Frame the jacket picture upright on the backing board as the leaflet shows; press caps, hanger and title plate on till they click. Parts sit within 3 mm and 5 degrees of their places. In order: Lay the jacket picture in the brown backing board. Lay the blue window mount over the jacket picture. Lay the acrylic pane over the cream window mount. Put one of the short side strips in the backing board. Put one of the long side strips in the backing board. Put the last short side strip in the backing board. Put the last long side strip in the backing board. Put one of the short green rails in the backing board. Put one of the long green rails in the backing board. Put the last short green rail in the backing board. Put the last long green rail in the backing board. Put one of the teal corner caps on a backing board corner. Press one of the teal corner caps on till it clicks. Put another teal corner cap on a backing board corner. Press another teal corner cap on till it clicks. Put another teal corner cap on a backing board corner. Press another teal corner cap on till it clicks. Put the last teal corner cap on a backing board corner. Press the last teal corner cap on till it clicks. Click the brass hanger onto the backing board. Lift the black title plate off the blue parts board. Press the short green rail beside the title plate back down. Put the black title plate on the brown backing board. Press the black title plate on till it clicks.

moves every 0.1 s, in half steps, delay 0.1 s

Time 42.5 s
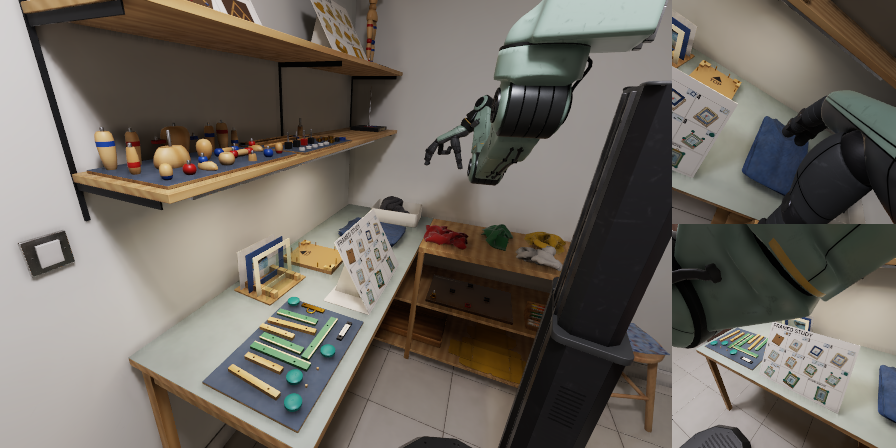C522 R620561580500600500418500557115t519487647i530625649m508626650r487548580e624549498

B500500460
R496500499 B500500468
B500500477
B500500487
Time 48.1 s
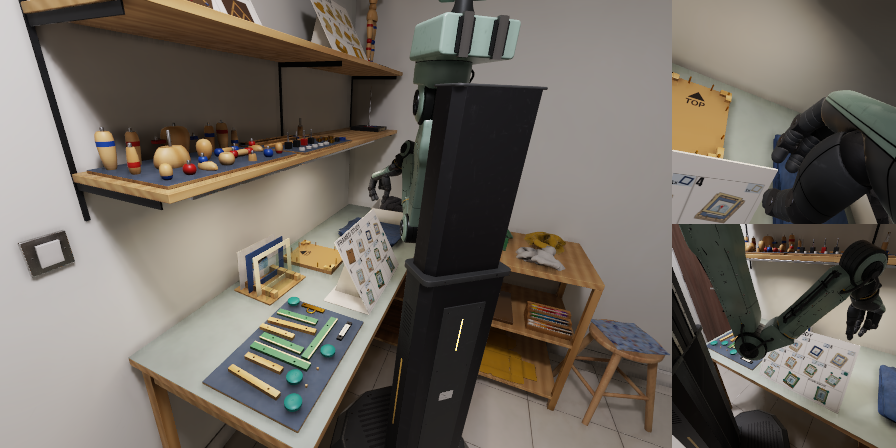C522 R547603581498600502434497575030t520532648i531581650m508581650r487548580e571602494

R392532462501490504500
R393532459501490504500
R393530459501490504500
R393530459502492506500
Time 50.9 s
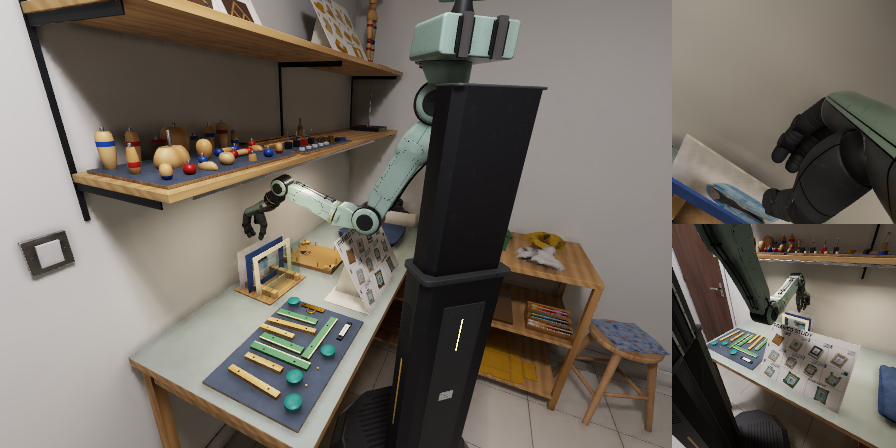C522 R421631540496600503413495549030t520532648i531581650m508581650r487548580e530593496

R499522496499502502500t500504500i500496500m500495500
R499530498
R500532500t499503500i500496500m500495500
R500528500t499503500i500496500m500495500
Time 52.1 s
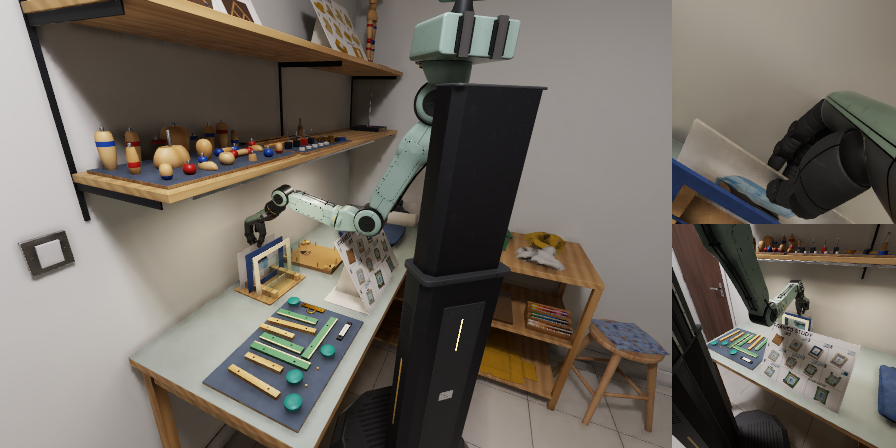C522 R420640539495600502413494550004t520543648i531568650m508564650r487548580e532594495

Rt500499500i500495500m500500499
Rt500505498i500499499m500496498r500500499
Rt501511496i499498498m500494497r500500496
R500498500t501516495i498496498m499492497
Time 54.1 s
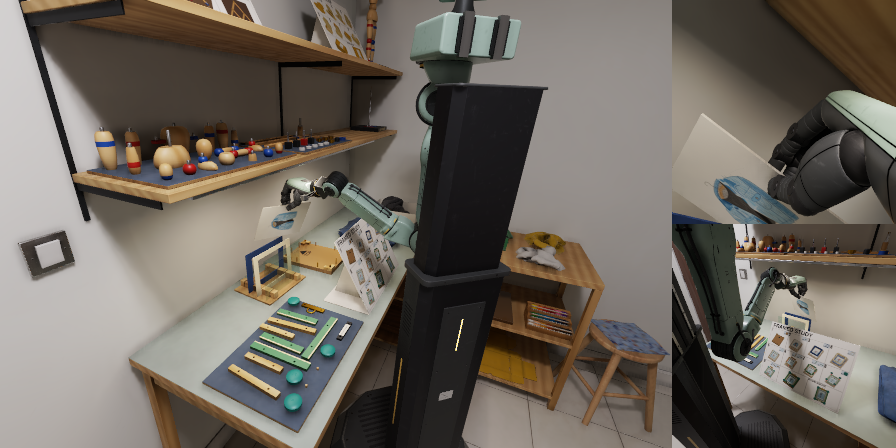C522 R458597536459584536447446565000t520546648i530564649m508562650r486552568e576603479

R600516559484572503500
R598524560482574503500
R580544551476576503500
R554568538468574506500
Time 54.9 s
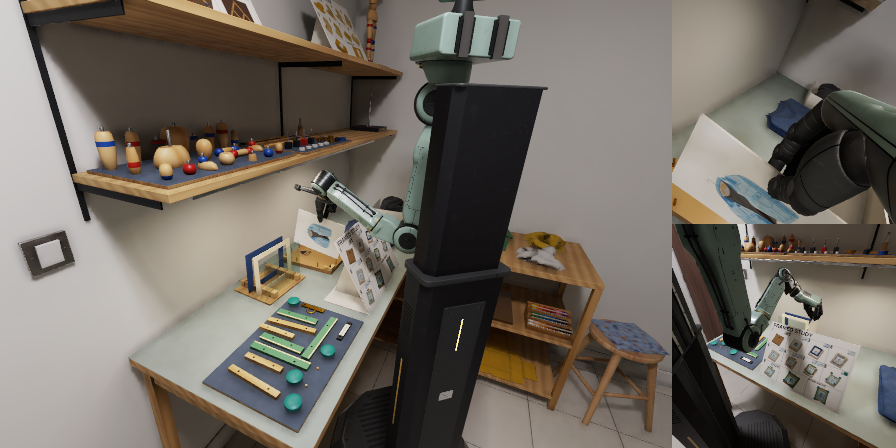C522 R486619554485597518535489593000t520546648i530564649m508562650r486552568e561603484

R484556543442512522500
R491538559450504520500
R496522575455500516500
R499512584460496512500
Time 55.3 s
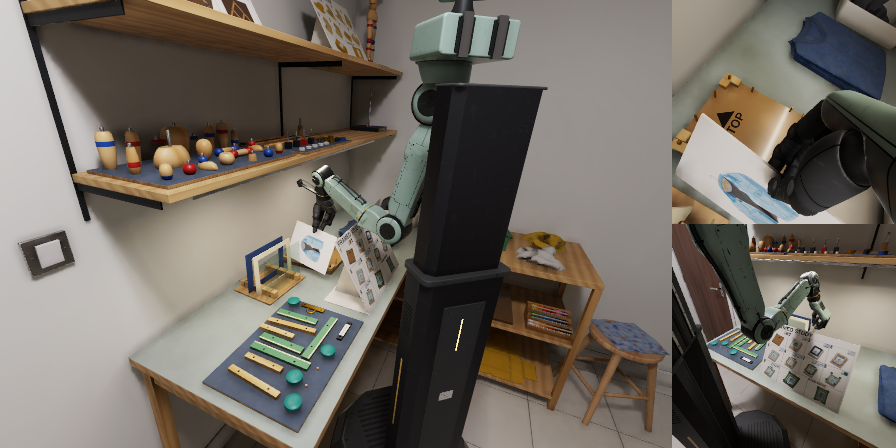C522 R481632562471593477542534584000t520546648i530564649m508562650r486552568e551600496

R503504591467492508500
R507498590472490504500
R508498581479490500500
R507502569485490498500
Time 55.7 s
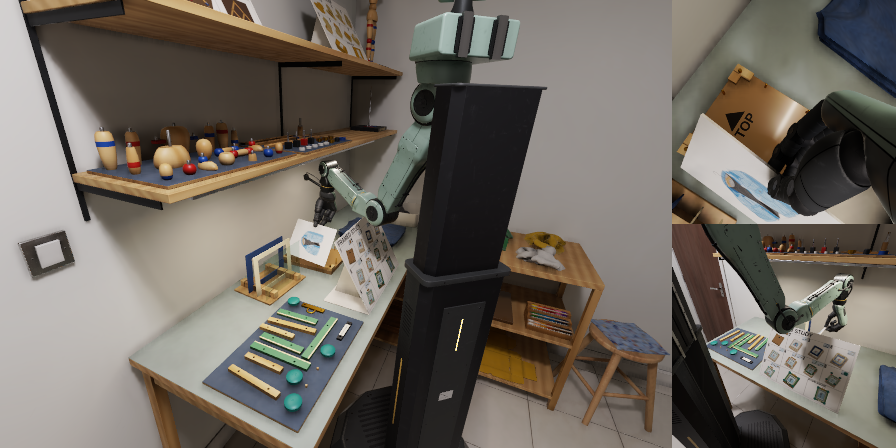C522 R481634580467580450535559572000t520546648i530564649m508562650r486552568e543592517

R504512553491490499500
R504518539495494497500
R502522520498498499500
R500518508
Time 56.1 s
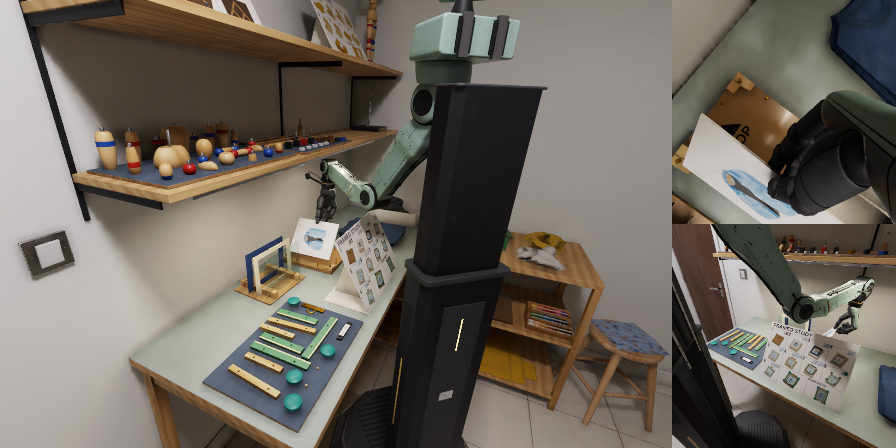C522 R482636592472575440531566568000t520546648i530564649m508562649r486552568e538583531

R501510502502500499500
R500502500
hold
hold
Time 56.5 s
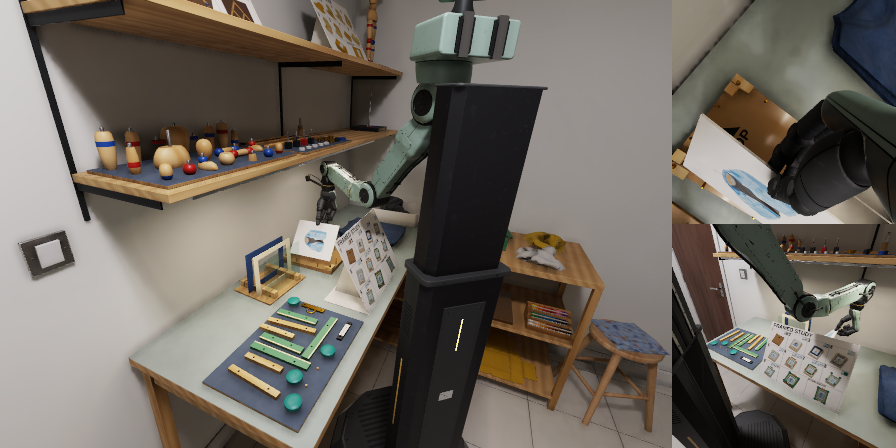C522 R483638593473575440531566568000t520546648i530564649m508562649r486552568e538583532

hold
R501506502503496503500
R500512506506494506500
R500518506504494507500
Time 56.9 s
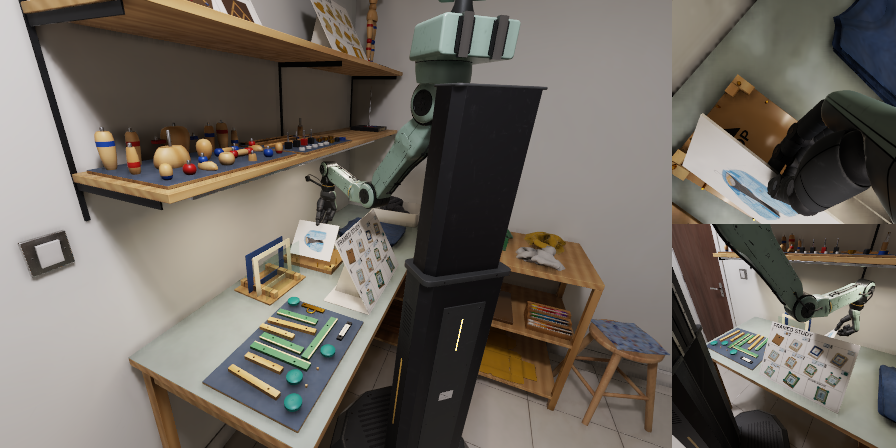C522 R482639593473576440530565570000t520546648i530564649m508562649r486552568e538583532

R499522504504494505500
R501522502503496503500
R501518502
R500514500
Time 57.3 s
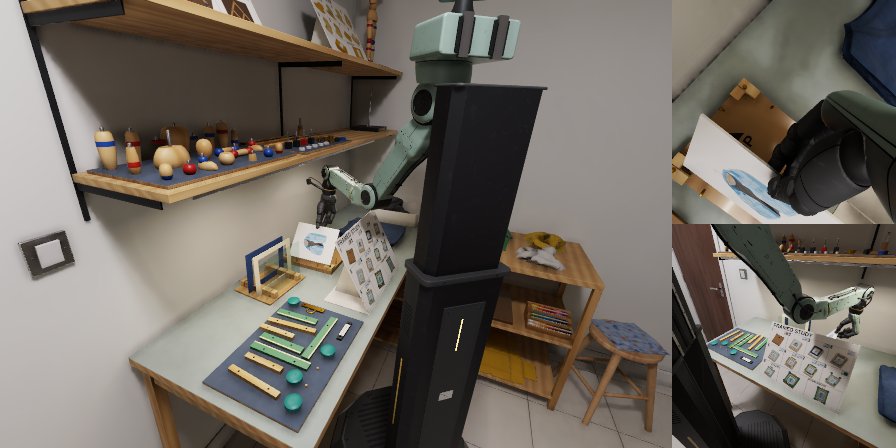C522 R482644594472576441524565573000t520546648i530564649m508562649r486552568e540584531

R501510502t500514495i499495498
R505514509
R510518518
R511524524
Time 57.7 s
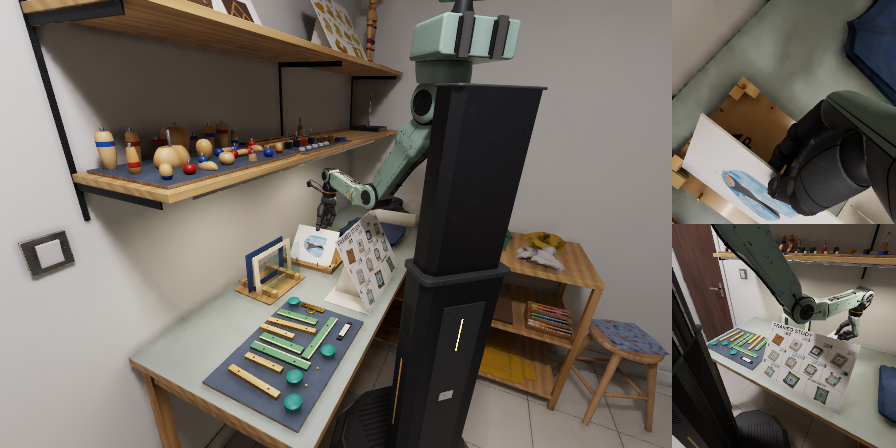C522 R483647595472576442524564573000t520546648i530564649m508562649r486552568e540584531

R512532526
R511536524
R510538518
R506534513
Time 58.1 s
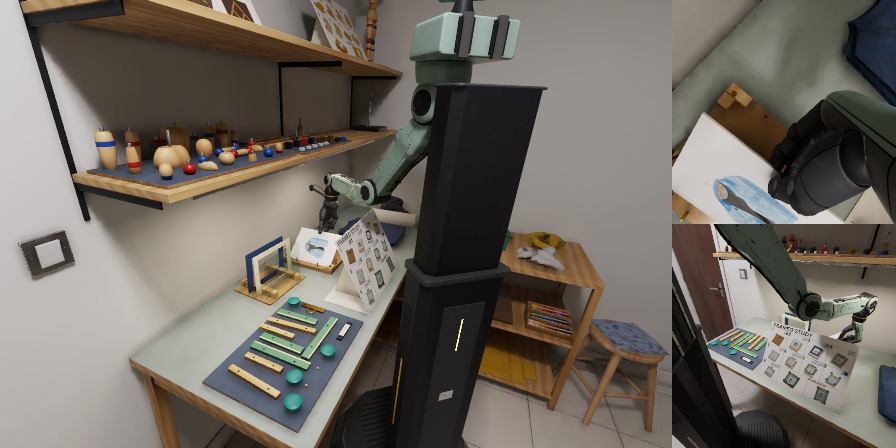C522 R485654601472576441524565572000t520546648i530564649m508562650r486552568e539581536

R505524509
R503514503
hold
hold
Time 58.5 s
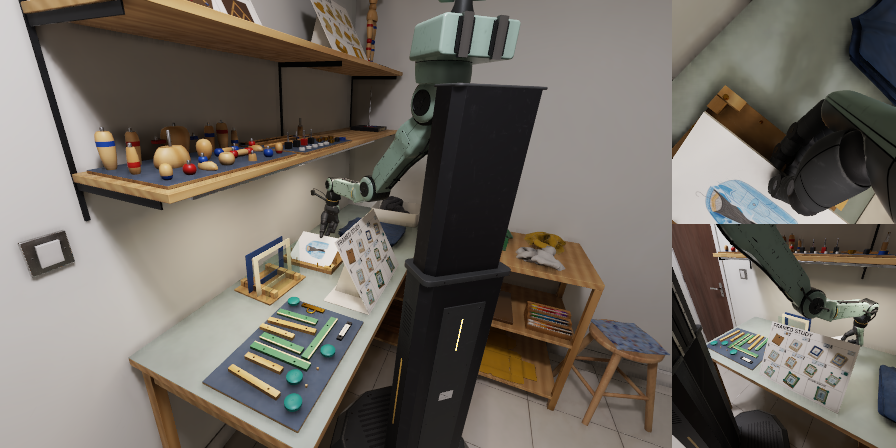C522 R486659603472576441524565572000t520547648i531565650m508563650r486552568e539579539

hold
R499506496t500506498i499497499m500496498
R498514494t500499500i500499500m500499500
R501518496504500499500i500501500m499500500
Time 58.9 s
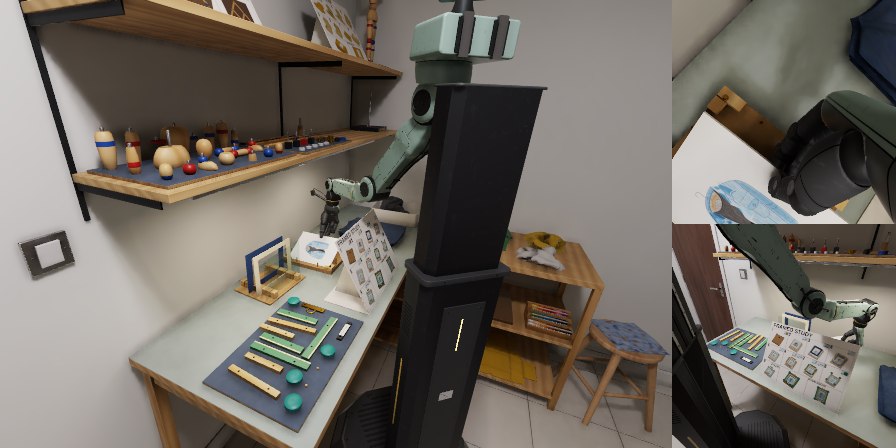C522 R486659603472576442524564573000t520547648i530566650m508564650r486552568e539579538

R501522496507500496500m500500499
R499522496509500495500t500499500m500501499
R499522496509500495500t500499500i500501499
R499520498509500495500t500495500i500504500m500504500r500500501
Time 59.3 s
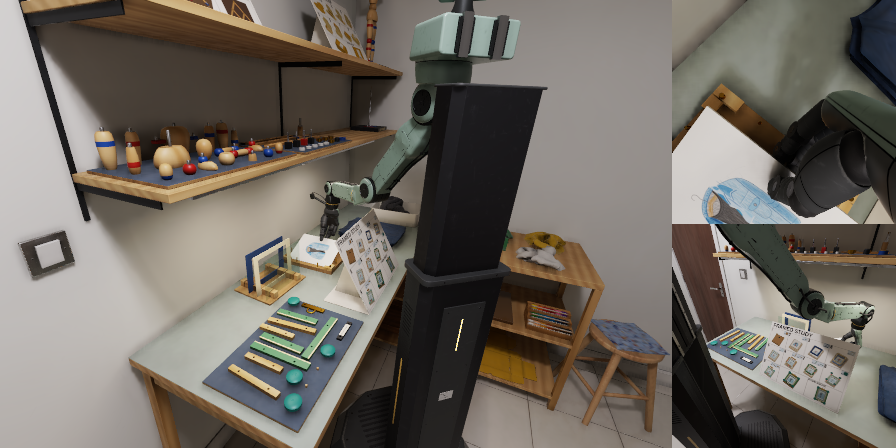C522 R486664603474579445525561575003t520545648i531568650m508566650r486552568e539580537

R499520498510500497500t500489500i500509499m500512499r500498505
R499520496510500497500t500484500i500513499m500516499r500499506
R499516496510500497500t500488501i499514499m500512500r500499506
R499512498509500495500t500496501i499511500m500505501r500499506
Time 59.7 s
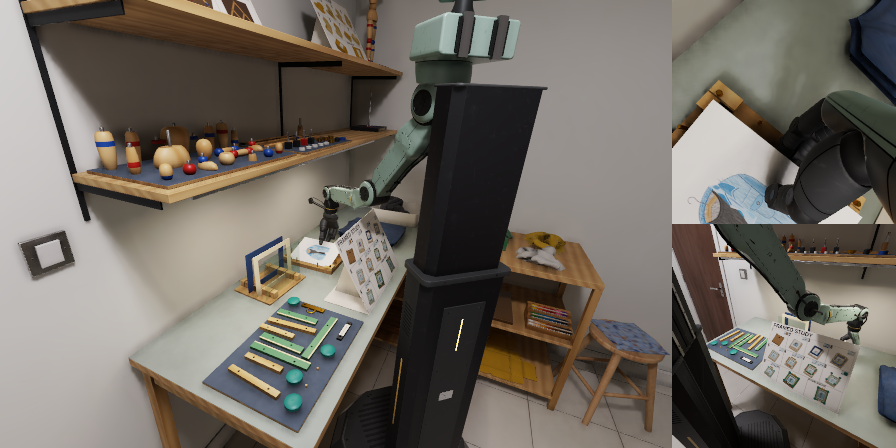C522 R486669602476583450527555579024t520534648i531577649m508577649r486551572e538582534

R501510502509500495500r500498505
R502508508i500501501r500498504
R505508511502500499500i501496501
R506504513i501494501
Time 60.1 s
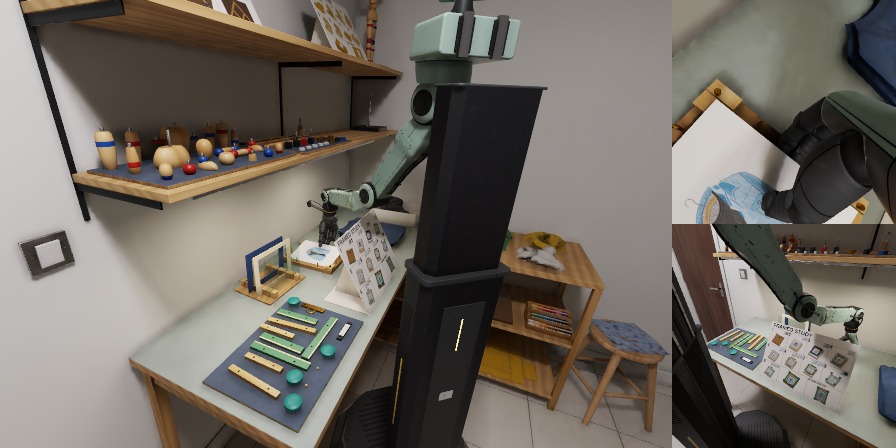C522 R487671603479586455528550582036t520530649i530588649m508582650r486549579e538583532

R506500513
R506498513i500497500
R505498511
R505490509
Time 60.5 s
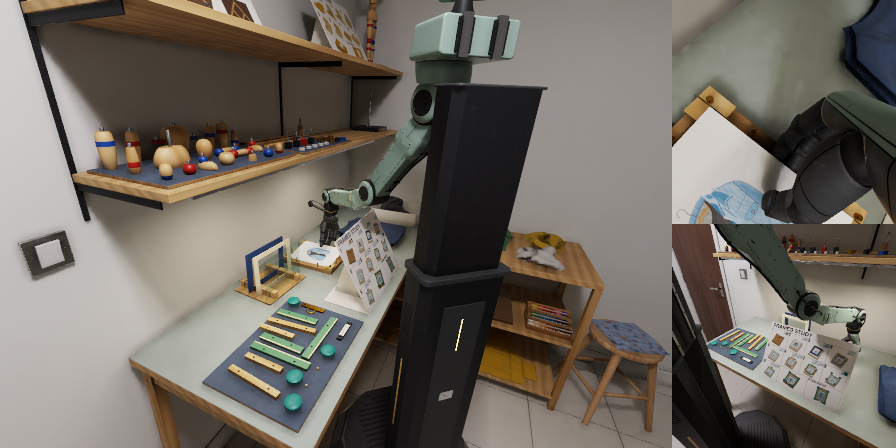C522 R488672606479587455528550582033t520530649i531582650m508582650r486548580e538581535

R504478507
R502464501
R499456498
R499458496
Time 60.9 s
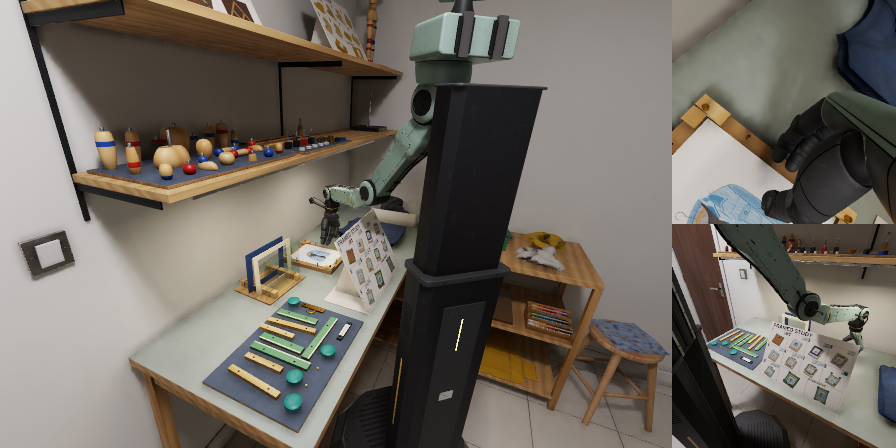C522 R489667607478587455528549582033t520530649i531581650m508582650r486548580e539582534

R497466497
R497482497
R499494498
hold
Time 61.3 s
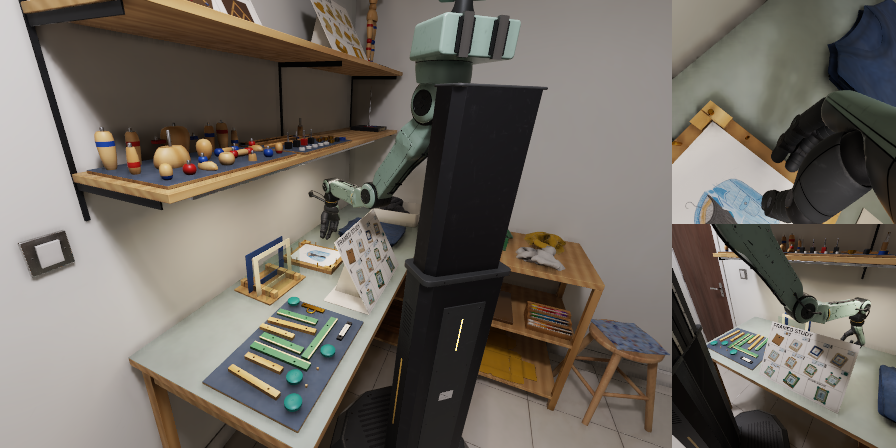C522 R488660607478587455528549582033t520530649i531581650m508582650r486548580e540583532

hold
E502500
E518501
E546502
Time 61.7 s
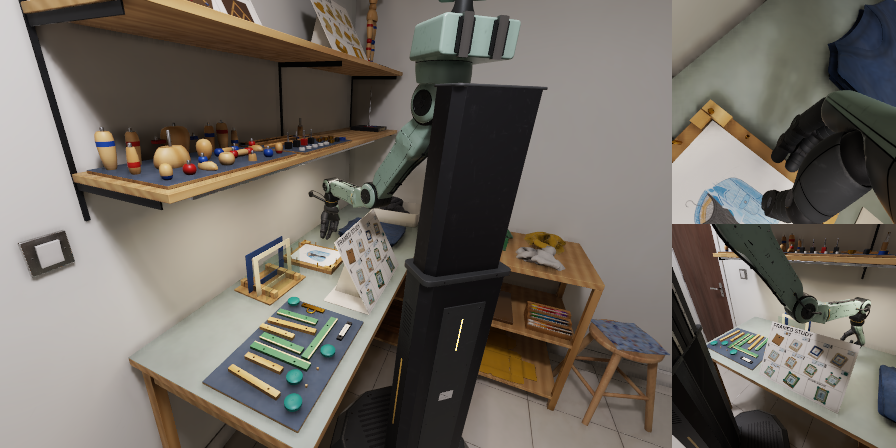C522 R488660607479587455528550582033t520530649i531581650m508582650r486548580e540583532

E580504
E608506
E623507
E622507
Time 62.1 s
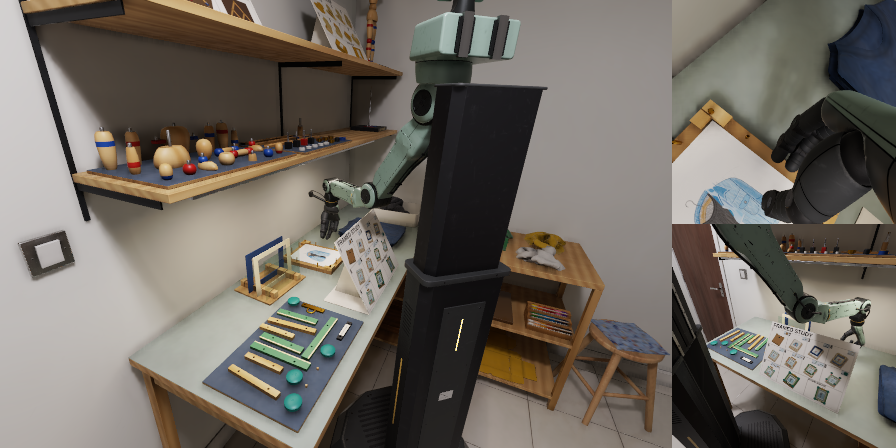C522 R488660607479587455528550582033t520530649i531581650m508582650r486548580e540583532

E604505
E573504
hold
hold
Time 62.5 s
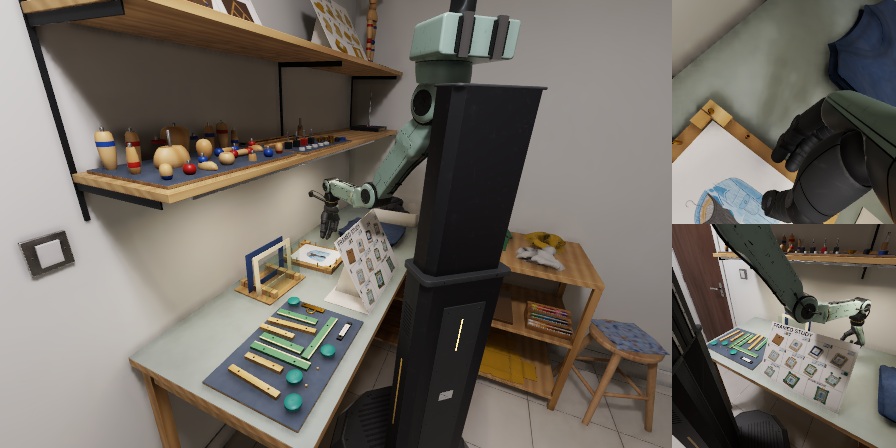C522 R488660607479587455528550582033t520530649i531581650m508582650r486548580e540583532

hold
hold
hold
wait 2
R502494489503496499500t500501500i500499500m500498500
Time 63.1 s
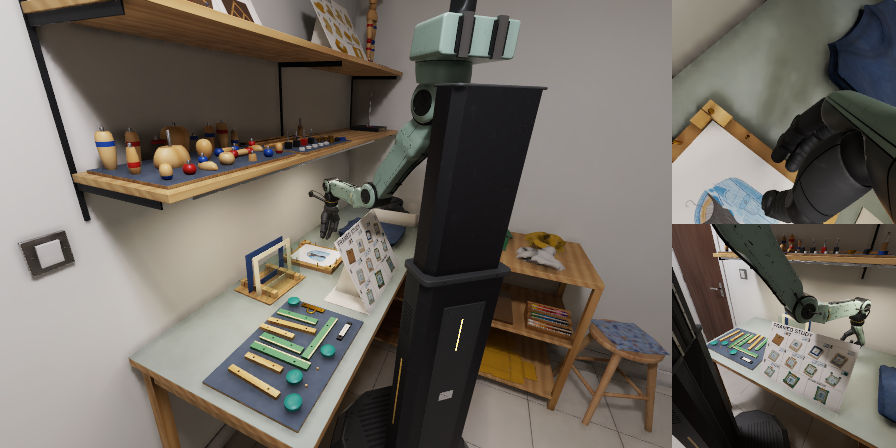C522 R488660607479587455528550582033t520530649i531581650m508582650r486548580e540583532

R501486478504490498500
R501480462505486499500
R500472452508480498500
R499466437509474496500
